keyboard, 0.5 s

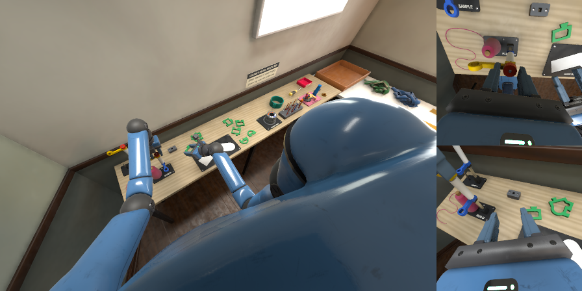R -175 737 465, -74 57 36, 44 0 90, 47. L -336 684 401, 0 100 0, 90 0 44, 38. Base. Camera 895, 0 83 56, 100 0 0

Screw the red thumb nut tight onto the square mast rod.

L> s1 q41
